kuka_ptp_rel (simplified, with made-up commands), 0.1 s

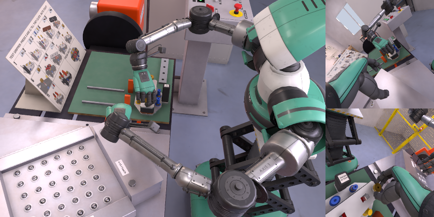R joints 95 42 -87 87 120 -77 -73, 497 -95 91, 0 -2 -100, -40 91 -2, 19, tips 14 26 125, 24 61 125, 6 59 126, -10 40 66, -21 39 59. L joints 99 47 -83 81 130 -68 -60, 561 117 178, 1 -21 -98, -4 98 -21, 67, tips 15 -6 125, 24 -88 126, 6 -88 125, -10 -40 66, -21 -39 59. Torso joints 200. Base. Camera 480 752 951, -4 -68 -73, -100 -2 7

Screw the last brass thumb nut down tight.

R: PTP_REL {A1 0.60, A2 3.42, A3 -1.13, A4 5.39, A5 -5.34, A6 6.81, A7 13.50}
R: GRIP(2.2)
R: SET_thumb({thumb_x 0.4, thumb_y 2.6, thumb_z -1.0})
R: SET_index({index_x -0.1, index_y -1.2, index_z -0.5})
R: SET_middle({middle_x 0.0, middle_y -2.0, middle_z -0.8})
L: GRIP(67.6)
